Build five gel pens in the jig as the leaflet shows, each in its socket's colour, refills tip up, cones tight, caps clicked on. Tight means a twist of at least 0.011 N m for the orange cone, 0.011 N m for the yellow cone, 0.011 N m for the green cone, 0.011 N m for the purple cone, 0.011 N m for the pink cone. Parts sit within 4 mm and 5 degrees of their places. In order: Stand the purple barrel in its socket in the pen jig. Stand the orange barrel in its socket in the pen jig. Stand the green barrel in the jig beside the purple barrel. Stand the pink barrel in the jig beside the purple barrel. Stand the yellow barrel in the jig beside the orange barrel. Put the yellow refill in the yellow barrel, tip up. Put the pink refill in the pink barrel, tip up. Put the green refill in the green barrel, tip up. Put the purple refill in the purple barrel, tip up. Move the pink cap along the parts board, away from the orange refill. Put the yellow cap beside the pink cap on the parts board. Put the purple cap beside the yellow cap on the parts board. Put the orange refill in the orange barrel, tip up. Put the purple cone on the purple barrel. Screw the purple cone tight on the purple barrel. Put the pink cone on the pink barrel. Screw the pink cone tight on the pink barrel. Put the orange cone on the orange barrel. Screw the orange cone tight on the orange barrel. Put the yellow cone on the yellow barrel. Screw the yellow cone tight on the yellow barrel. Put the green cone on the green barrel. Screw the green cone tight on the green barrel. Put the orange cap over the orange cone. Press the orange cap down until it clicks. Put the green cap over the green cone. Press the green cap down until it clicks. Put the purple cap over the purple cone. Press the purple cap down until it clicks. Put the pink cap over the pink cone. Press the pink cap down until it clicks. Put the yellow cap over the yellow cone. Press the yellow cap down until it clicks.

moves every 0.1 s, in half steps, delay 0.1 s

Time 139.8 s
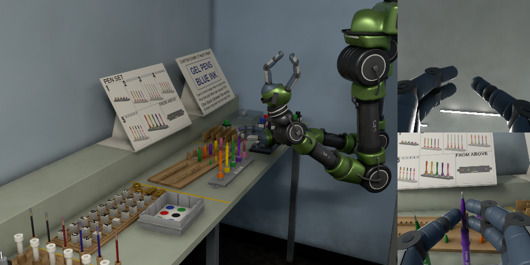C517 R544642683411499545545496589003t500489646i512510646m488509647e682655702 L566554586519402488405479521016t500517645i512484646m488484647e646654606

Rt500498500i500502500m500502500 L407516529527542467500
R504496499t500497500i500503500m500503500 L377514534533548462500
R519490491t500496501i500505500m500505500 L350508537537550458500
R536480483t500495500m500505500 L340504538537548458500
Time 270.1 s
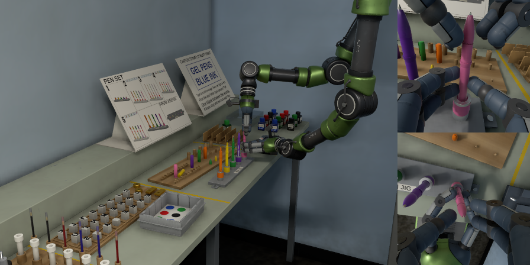C517 R551643697500599516503484599017t500483646i512516647m488516647e639583702 L550659697412517544545500589007t500512645i512488647m488489647e628592604

R506498503528360510500
R507500505525360512500
R505502506518360516500
R505500509512360516500
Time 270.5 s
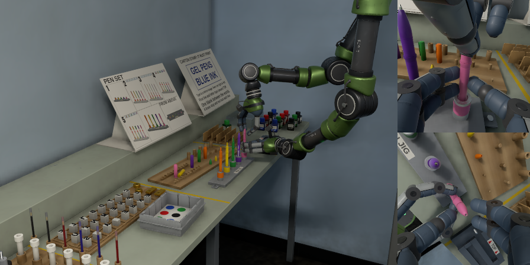C517 R551643698476594523433467567017t500483646i512516647m488516647e638583700 L550659697412517544545500589007t500512645i512488647m488489647e628592603

R502500509505360512500
R500500508503358506500
R495500507501358499500
R493498507503358492500
